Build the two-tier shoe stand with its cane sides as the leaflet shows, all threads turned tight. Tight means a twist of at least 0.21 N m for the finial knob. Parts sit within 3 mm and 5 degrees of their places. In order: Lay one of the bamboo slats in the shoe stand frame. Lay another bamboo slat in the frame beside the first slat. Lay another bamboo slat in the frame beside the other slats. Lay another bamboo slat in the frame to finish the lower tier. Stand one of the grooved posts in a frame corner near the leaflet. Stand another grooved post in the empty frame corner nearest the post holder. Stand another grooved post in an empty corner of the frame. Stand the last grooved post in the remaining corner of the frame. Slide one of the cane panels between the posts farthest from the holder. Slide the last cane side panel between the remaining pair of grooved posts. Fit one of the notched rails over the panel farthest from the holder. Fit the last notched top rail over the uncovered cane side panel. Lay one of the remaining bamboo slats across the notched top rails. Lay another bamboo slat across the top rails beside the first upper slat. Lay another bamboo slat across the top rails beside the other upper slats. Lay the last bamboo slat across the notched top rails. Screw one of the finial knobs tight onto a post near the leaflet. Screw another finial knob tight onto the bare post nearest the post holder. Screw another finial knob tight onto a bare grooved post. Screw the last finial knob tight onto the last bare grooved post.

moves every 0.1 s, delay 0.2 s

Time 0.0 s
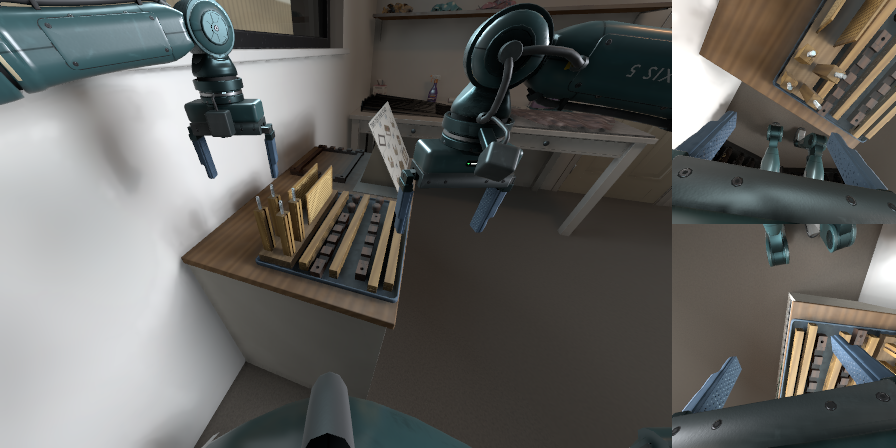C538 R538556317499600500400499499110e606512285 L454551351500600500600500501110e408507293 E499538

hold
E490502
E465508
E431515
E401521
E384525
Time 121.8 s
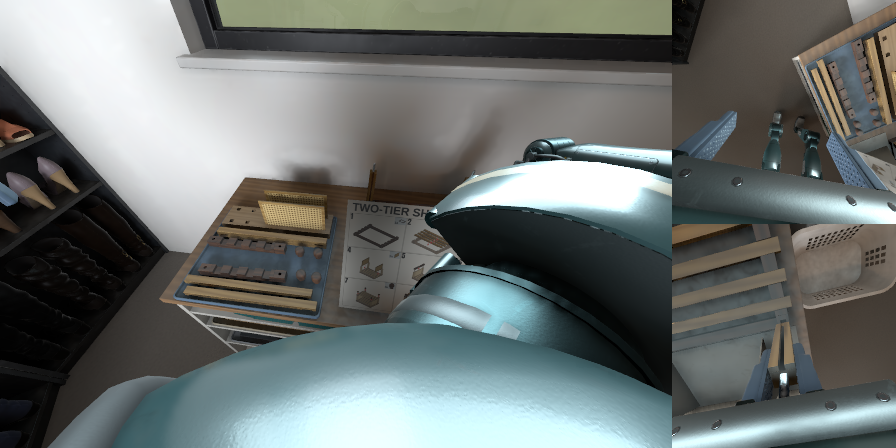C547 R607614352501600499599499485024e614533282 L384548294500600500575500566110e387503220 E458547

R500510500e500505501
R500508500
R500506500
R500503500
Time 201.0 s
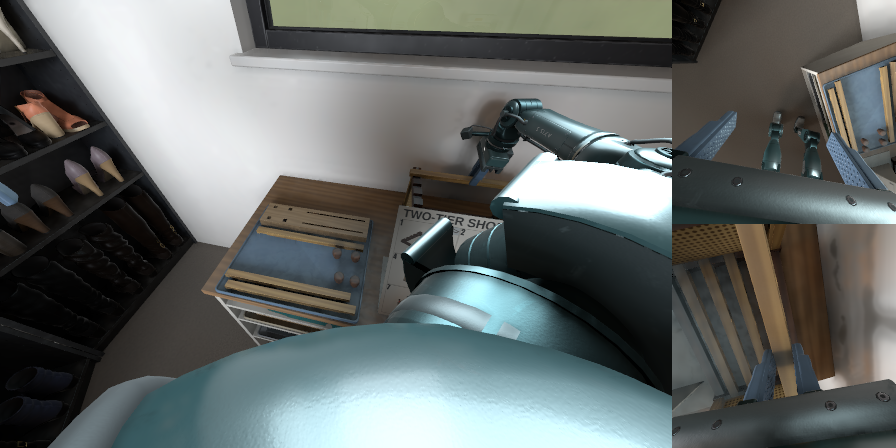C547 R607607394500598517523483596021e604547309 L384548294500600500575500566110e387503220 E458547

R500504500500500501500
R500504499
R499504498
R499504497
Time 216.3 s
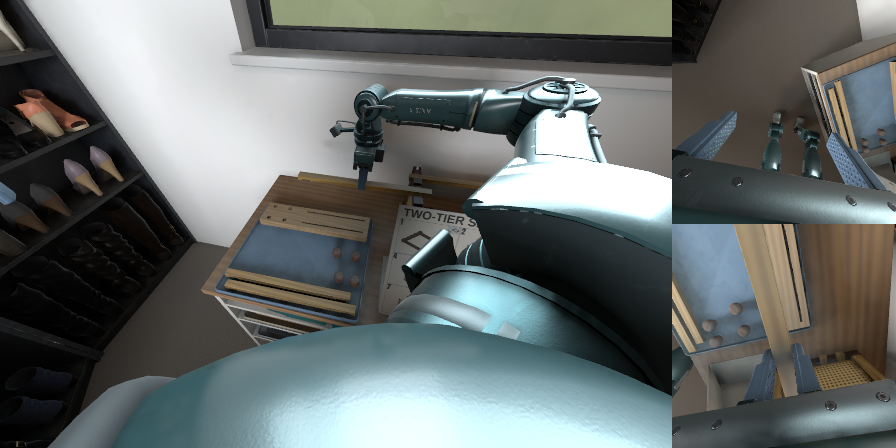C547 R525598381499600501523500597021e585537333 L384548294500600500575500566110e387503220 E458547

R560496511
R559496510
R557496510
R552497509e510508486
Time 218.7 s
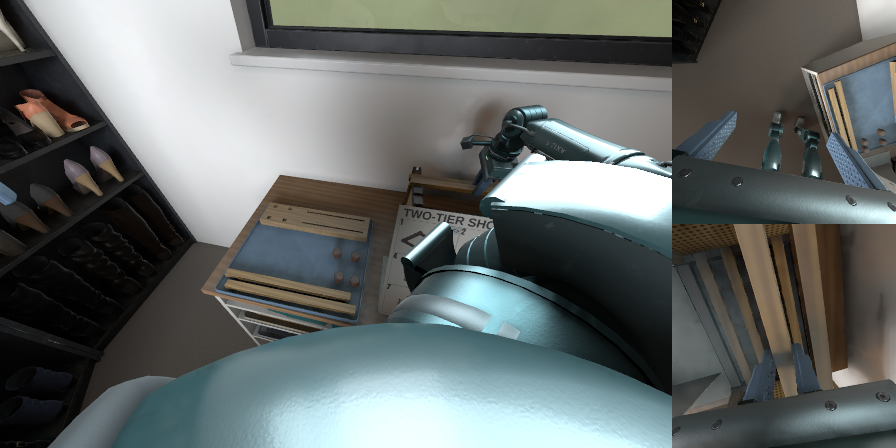C547 R604607382504599517523483596021e609550298 L384548294500600500575500566110e387503220 E458547

hold
R499500499
R499499498
R500499497
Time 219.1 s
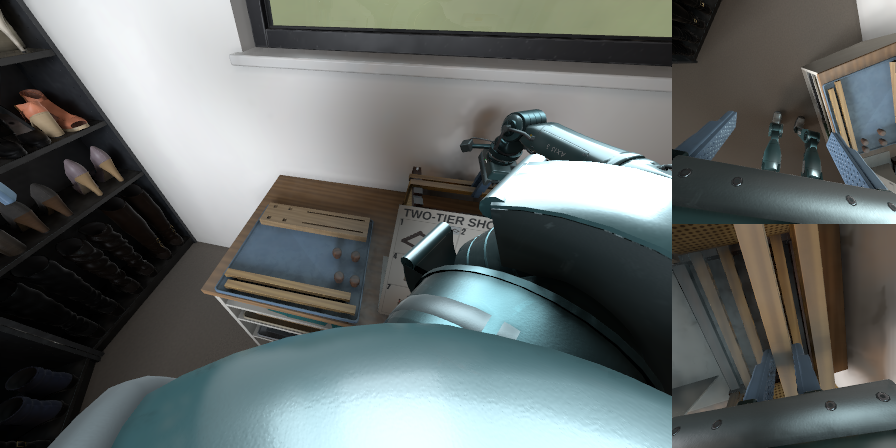C547 R604608381503599517523483596021e609550298 L384548294500600500575500566110e387503220 E458547

hold
R500501499
R500501499498500500500
R500502500494500501500
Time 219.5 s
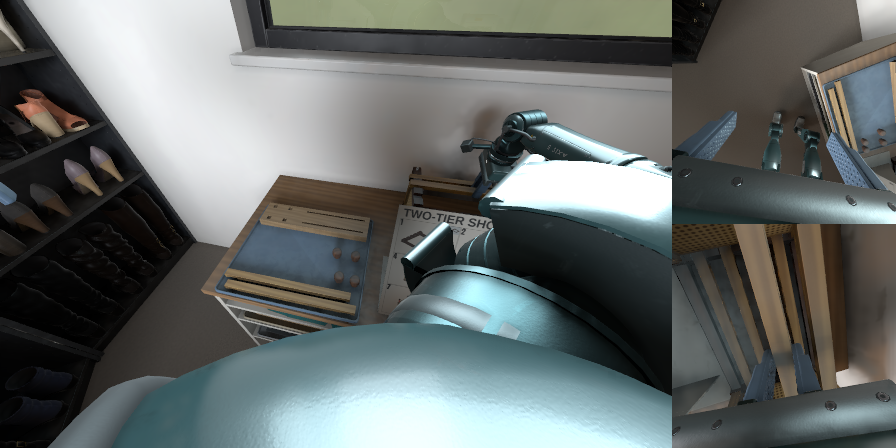C547 R604608381503599517523483596021e610550297 L384548294500600500575500566110e387503220 E458547

R500503501490500502500
R500503501489500502500
R500503500491500502500
R500503500
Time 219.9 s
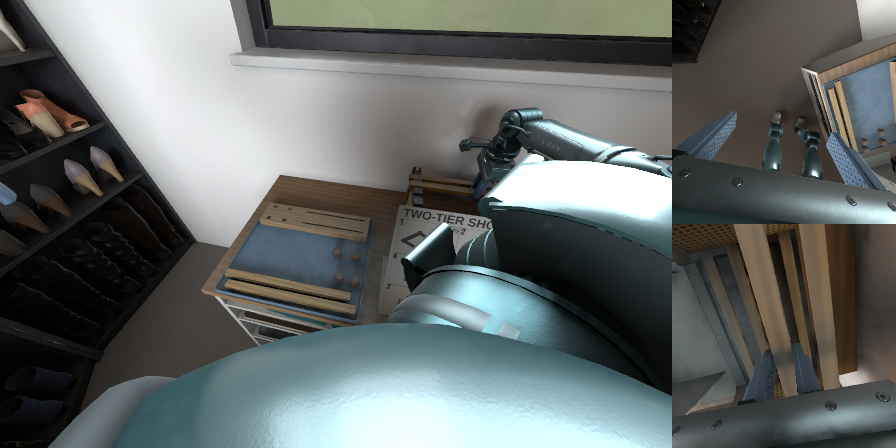C547 R604609381501600504523496597021e607548304 L384548294500600500575500566110e387503219 E458547

R500502501499500500500
R500502501
R500502500
hold
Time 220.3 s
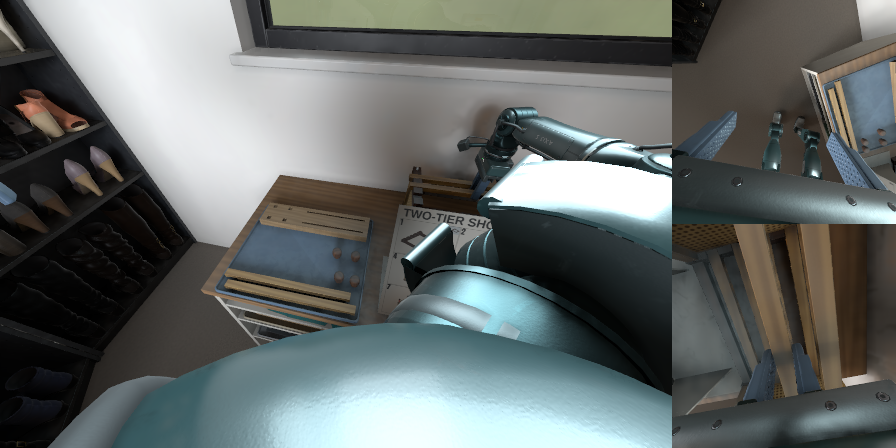C547 R604610381500600500523500597021e606547307 L384548294500600500575500566110e387503220 E458547

hold
hold
R500500500500500500512
hold
hold
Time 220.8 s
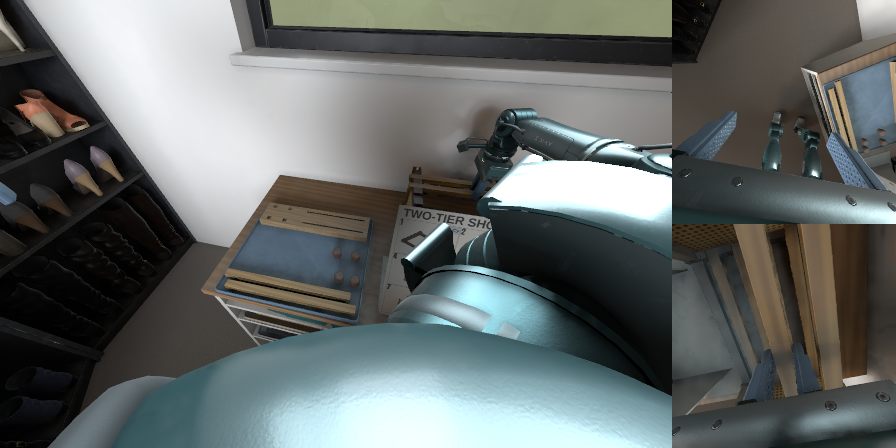C547 R604611381500600500523500597023e606547306 L384548294500600500575500566110e387503220 E458547

hold
R499499500
R497490499e501503498
R492479497500500500495e502503495
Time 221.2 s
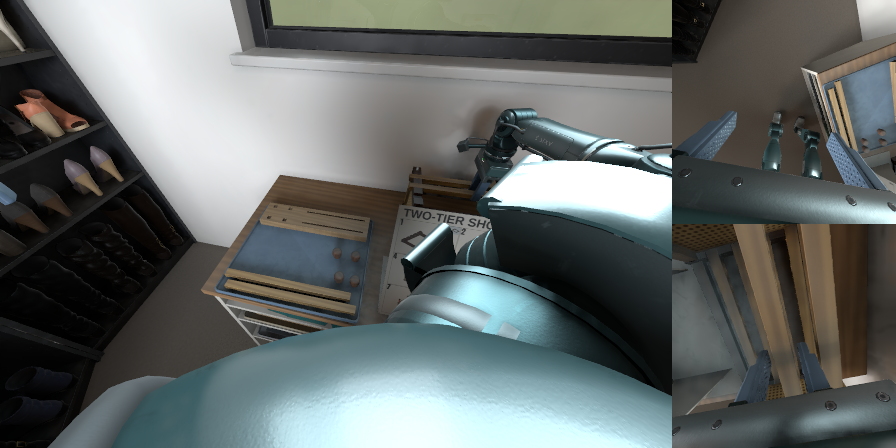C547 R604611381500600500523500597033e606547306 L384548294500600500575500566110e387503220 E458547

R477473491e503502494
R461472486e503500494
R450474481e503501493
R446477479e501500498
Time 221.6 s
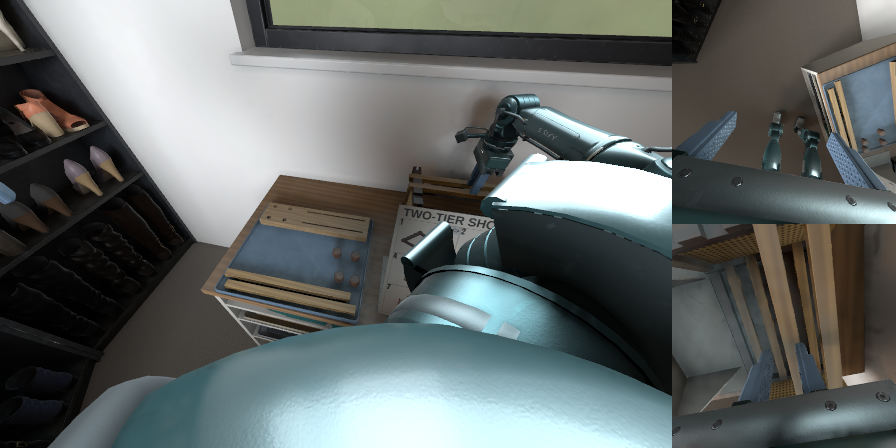C547 R594600378500600501523499597028e607548304 L384548294500600500575500566110e387503220 E458547

R445479479e499498503
R444480479e496498509
R444480479e494498513
R443479479
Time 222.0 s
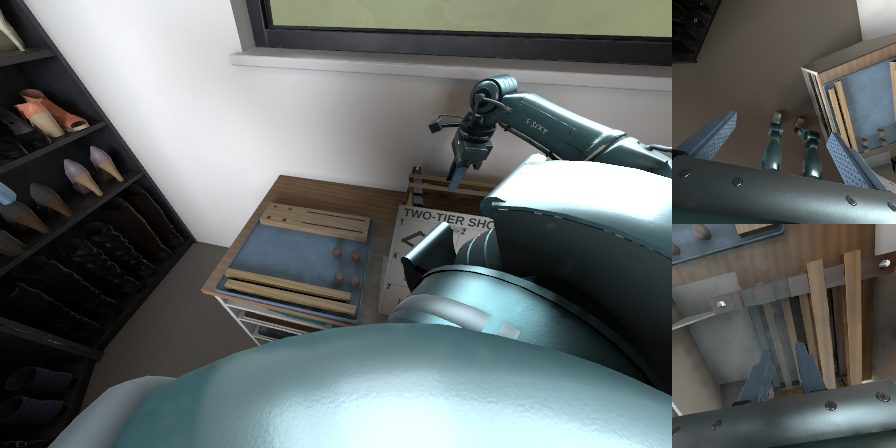C547 R571590369500600501523499597028e607547304 L384548294500600499575500566110e387503220 E458547

R444479479
R444480479
R443483478499499501500
R443489478
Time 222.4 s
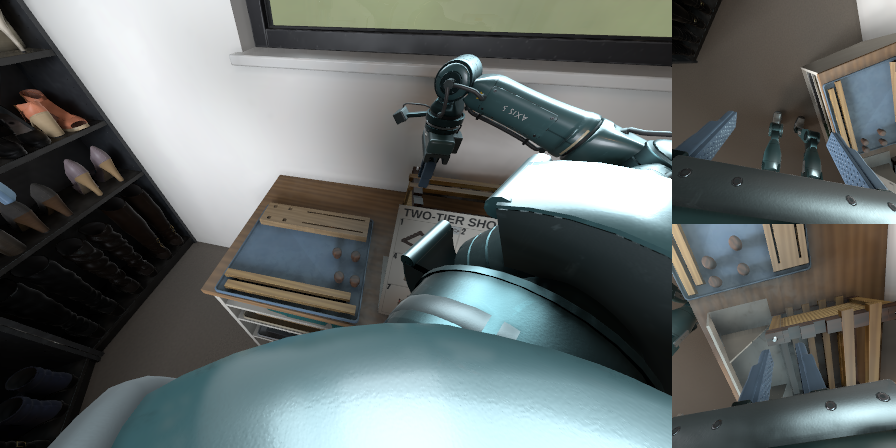C547 R546581361500600501524499597028e602544313 L384548294500600500575500566110e387503220 E458547

R446506480
R449524481499500500500
R453536482
R455542483
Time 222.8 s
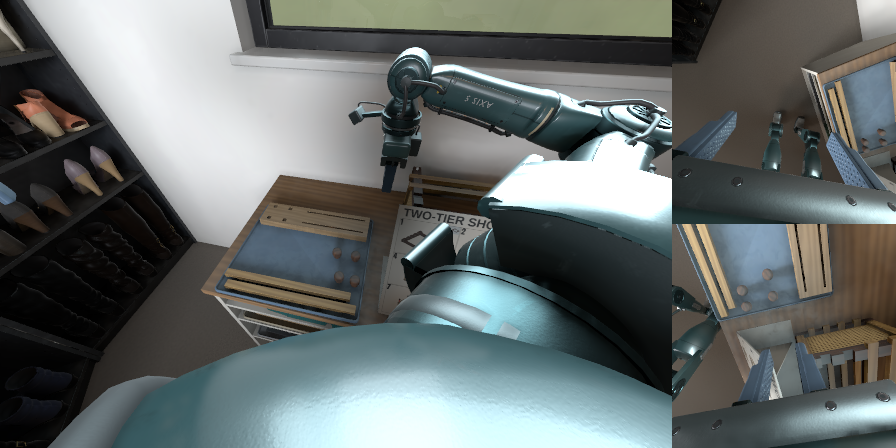C547 R523583352500600501523499597028e592538326 L384548294500600500575500566110e387503220 E458547

R456544484e465494526
R457544484e459496527
R457543484e455500526
R457544484e451506524
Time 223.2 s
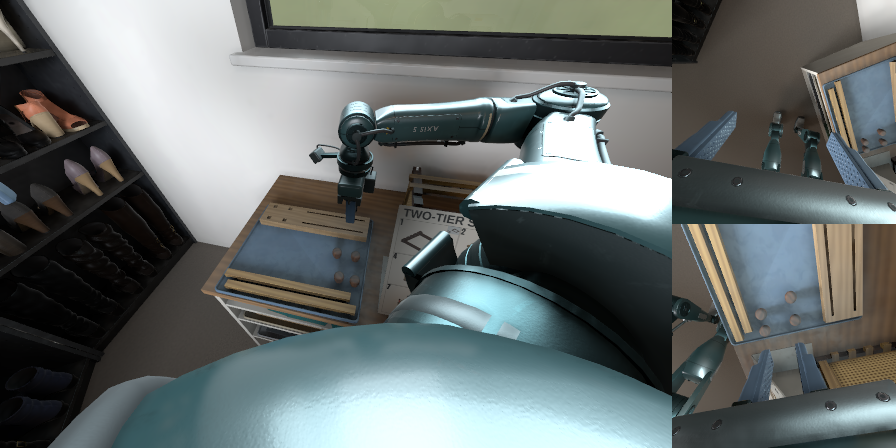C547 R504601345501600500523499597028e577536338 L384548294500600500575500566110e387503220 E458547

R457544484e448509520
R457544485e446512516
R457543485
R457543485
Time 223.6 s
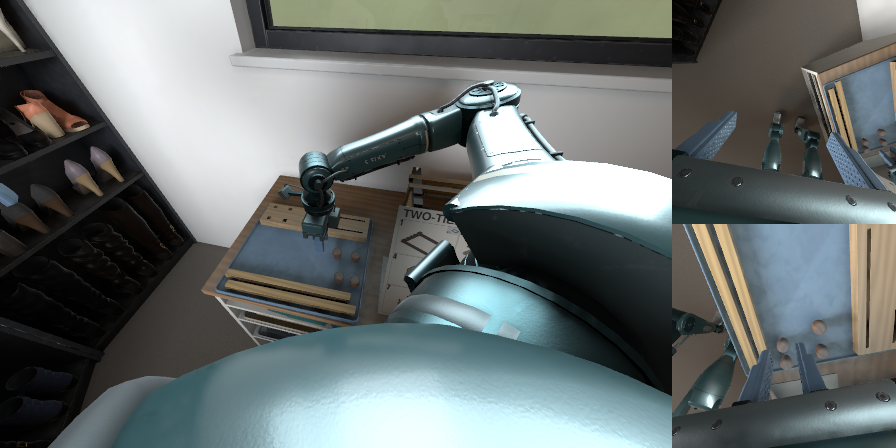C547 R485620338501600500523499597028e554539347 L384548294500600499575500566110e387503220 E458547

R458542485
R462538487
R472528490
R482518494
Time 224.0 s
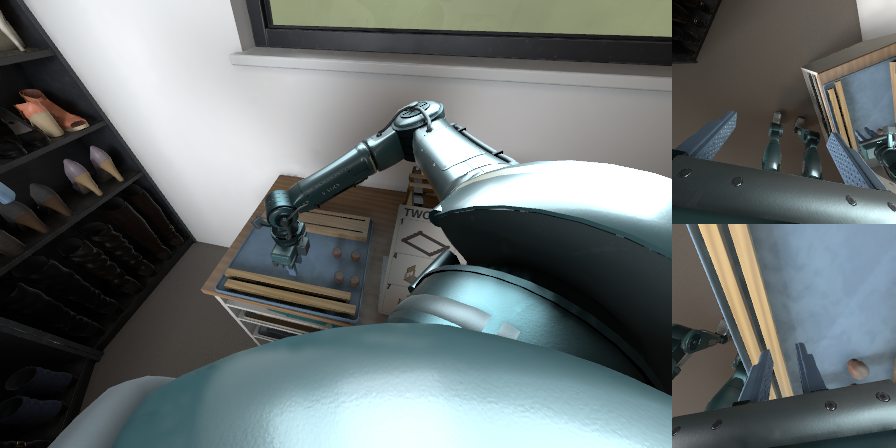C547 R467637332501600500523500597028e532549348 L384547294500600500575500566110e388503220 E458547

R491509498
hold
R500501500
hold
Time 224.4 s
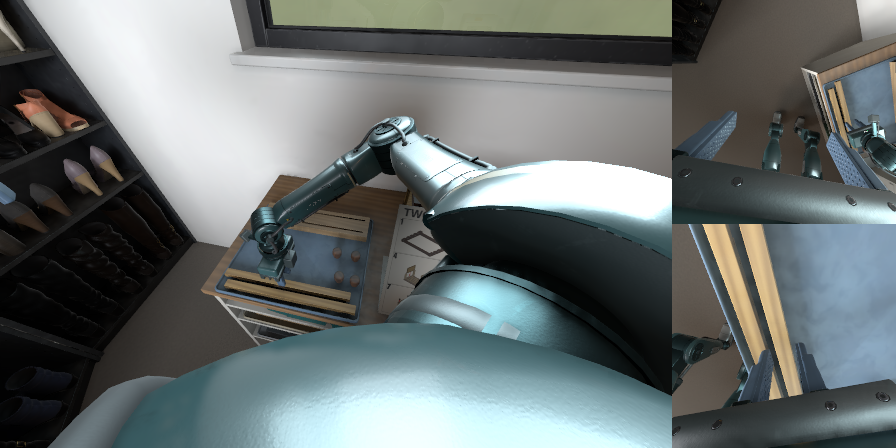C547 R462642330500600501523499597028e526552347 L384547294500600500575500566110e387503220 E458547

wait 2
R500506500
R500512500
R500514500
R500513500
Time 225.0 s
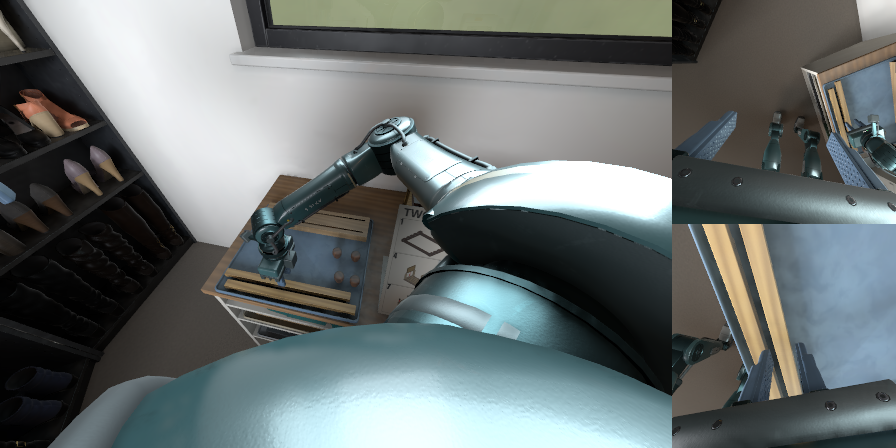C547 R462644330500600500523500597028e526554347 L384547294500600500575500566110e387503220 E458547

R500513500
R500511501
R500507500
hold
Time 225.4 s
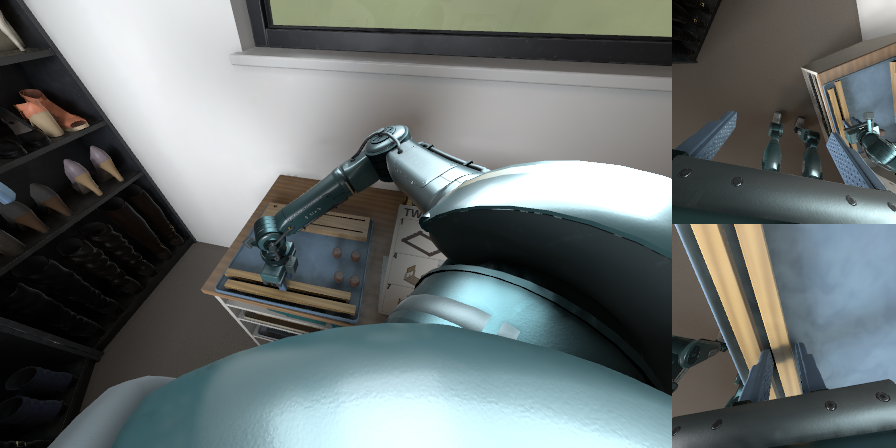C547 R462650330500600501523499597028e525557346 L384547294500600500575500566110e387503220 E458547

R500500500
hold
R500500500500500500471
R500500500
hold
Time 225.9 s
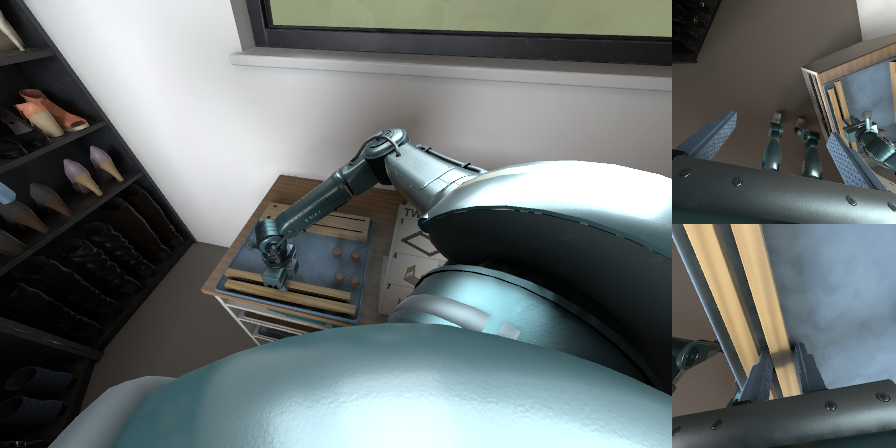C547 R462651330500600501523499597028e525557346 L384547294500600500575500566110e387503220 E458547

hold
hold
hold
R500488501
R502475501e507482505
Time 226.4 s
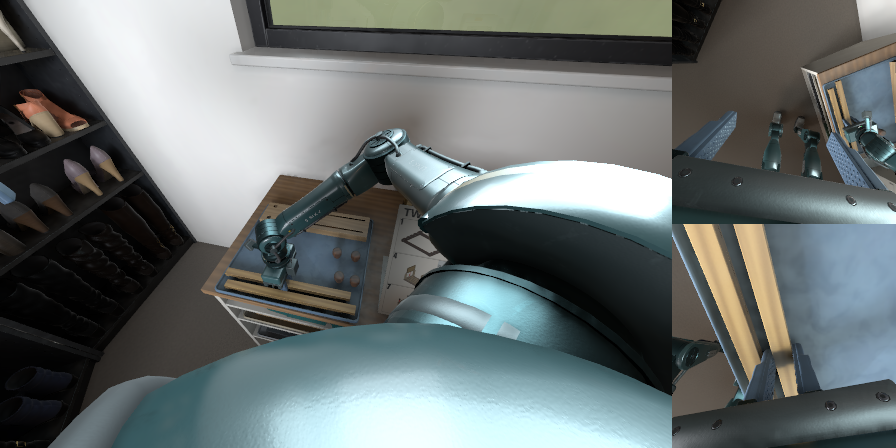C547 R462651330500600501523499597021e525557346 L384547294500600500575500566110e387503220 E458547

R506459503
R511448505
R516442507
R519441508
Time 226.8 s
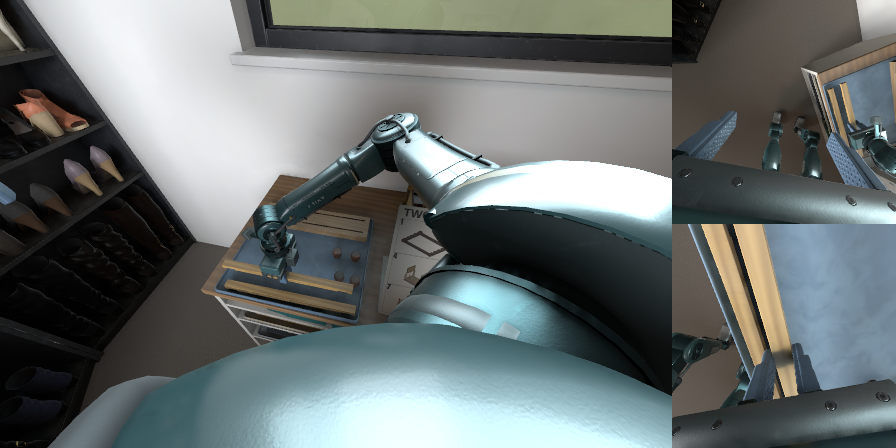C547 R465635332500600501523499597021e531547348 L384548294500600500575500566110e387503220 E458547

R520441509
R521441509e532472498
R521441509e532474496
R521441509e530477494
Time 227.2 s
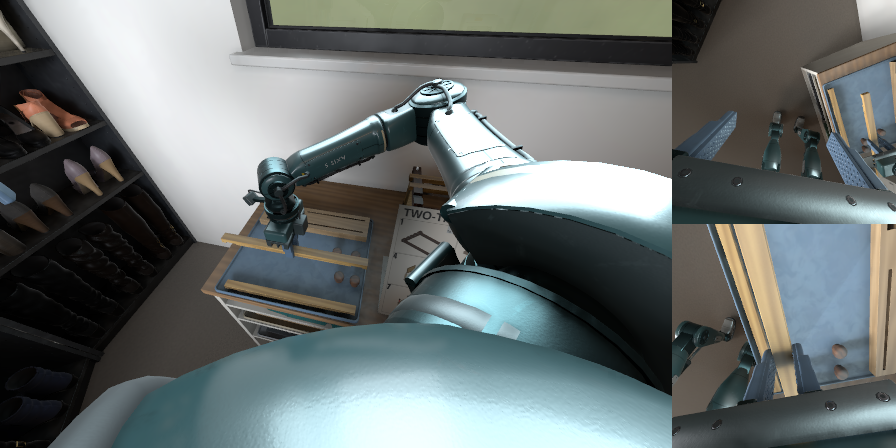C547 R474609335499600501523500597021e545536349 L384548294500600500575500566110e387503220 E458547

R523442510
R526445512
R535453516
R544464520
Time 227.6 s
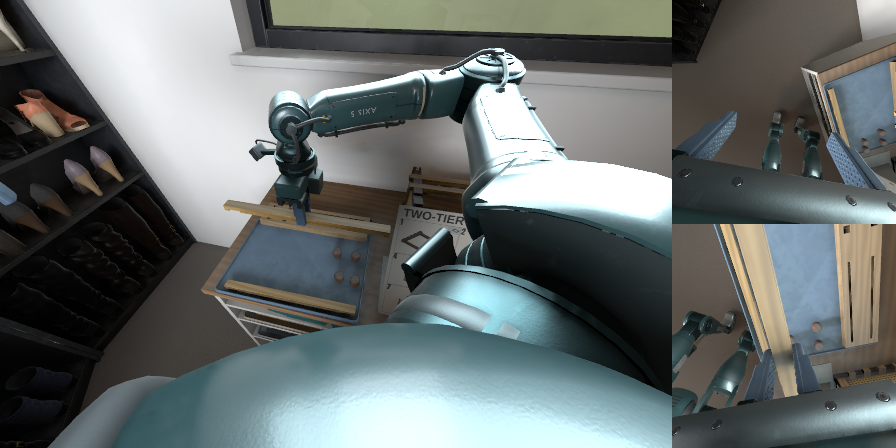C547 R484584339499600500523500597021e559527345 L384548294500600500575500566110e387503220 E458547

R551479523
R555492525
R557500526
R558503526
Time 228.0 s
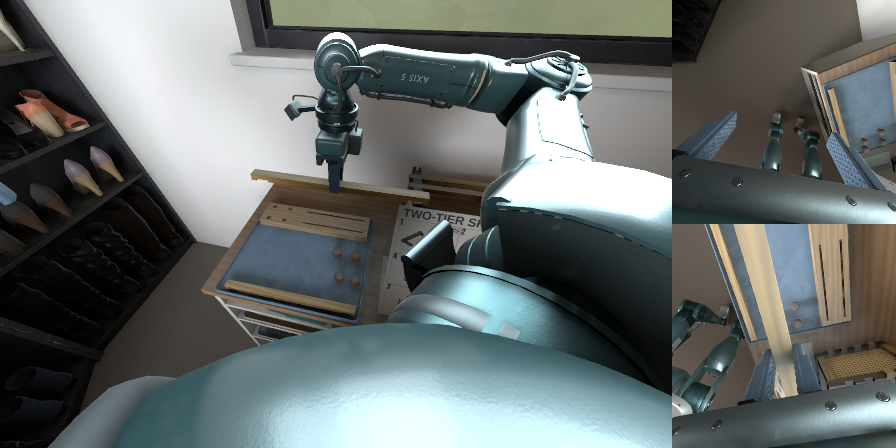C547 R505574349499600500522500597021e578531337 L384548294500600500575500566110e387503220 E458547

R557509526
R556516526
R554521525
R554523525e521516473
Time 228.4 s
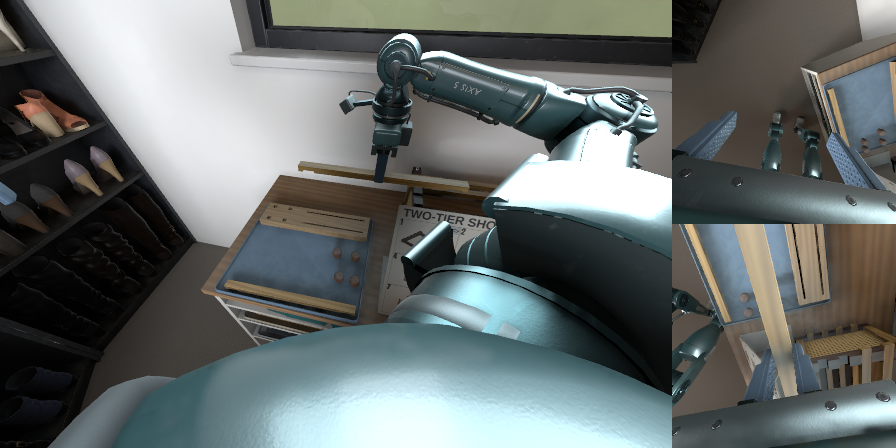C547 R530578359500600500523500597021e594539324 L384548294500600500575500566110e387503220 E458547

R554524525e517514477
R553524524e514512479
R551523523
R546520521
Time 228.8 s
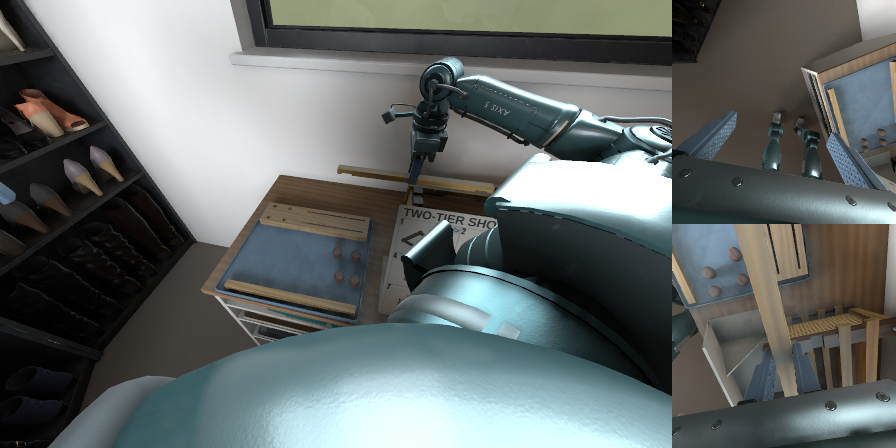C547 R553588370500600500523501597021e602544314 L384547294500600500575500566110e387503220 E458547

R535515516
R522510510501501500500
R511505505
hold
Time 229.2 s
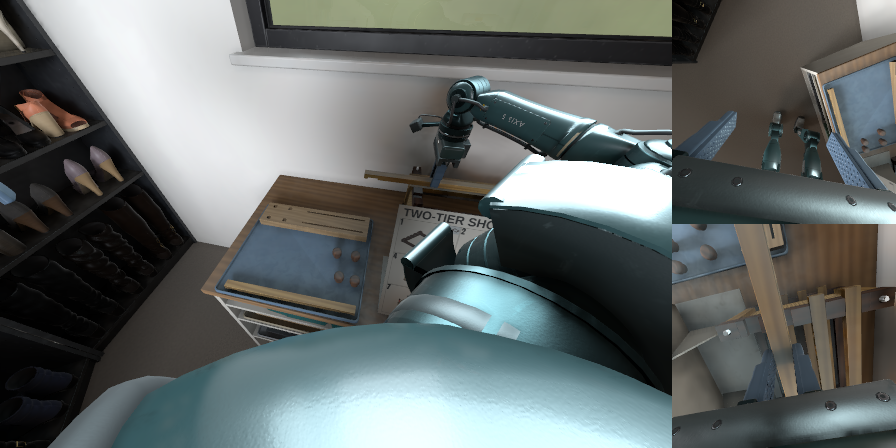C547 R569595376500600500523500597021e604545310 L384548294500600500575500566110e387503220 E458547

hold
hold
R511502498499500500500
R525504494
R542507490499500500500e510511478
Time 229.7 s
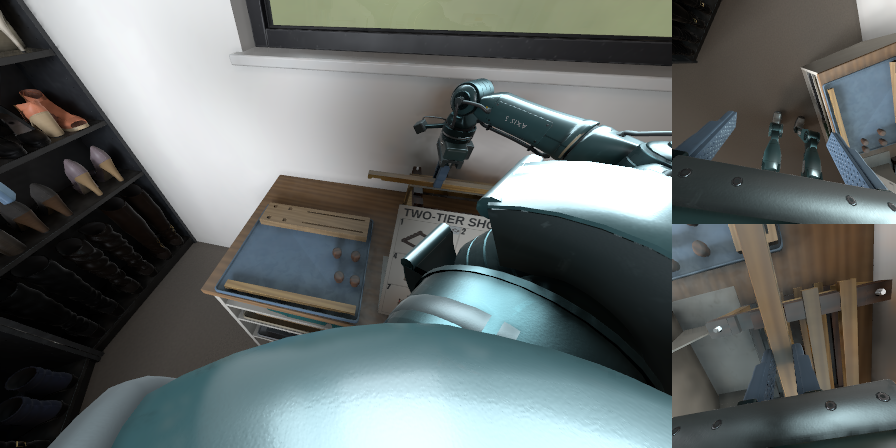C547 R570596376500600500523500597021e605545309 L384548294500600500575500566110e387503220 E458547

R553509487499500500500
R555512486498500501500
R550513487497500500500
R532513492496500500500
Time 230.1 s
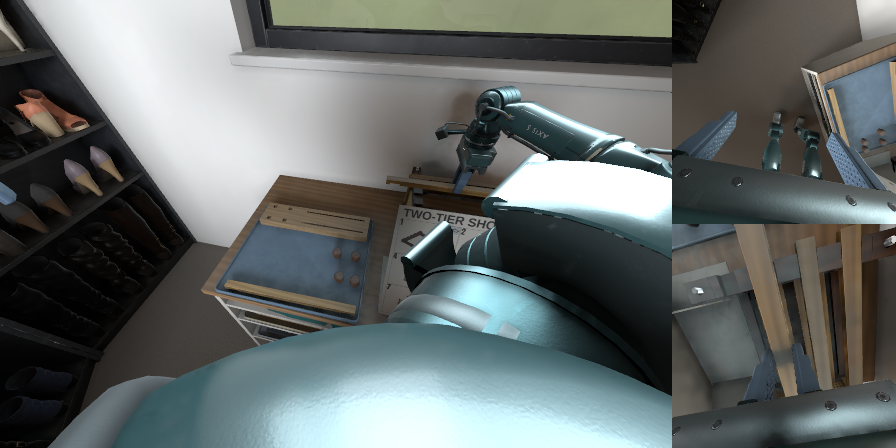C547 R589599372499600498523502597021e609549299 L384548294500600500575500566110e387503220 E458547

R515514497494500501500e498502504
R504510500492500501500
R500506500491500502500
R500505500493500501500
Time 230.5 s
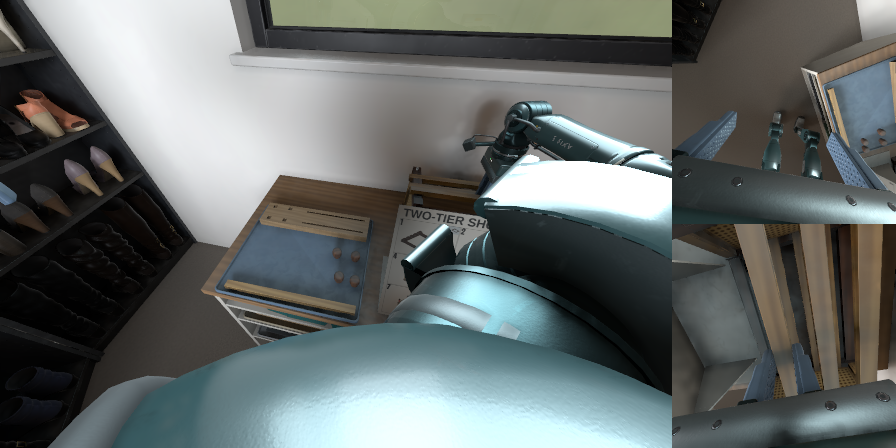C547 R601605368497600491523510597021e609549300 L384548294500600500575500566110e387503220 E458547

R500505500
R500504500500500500500
R500502500
hold
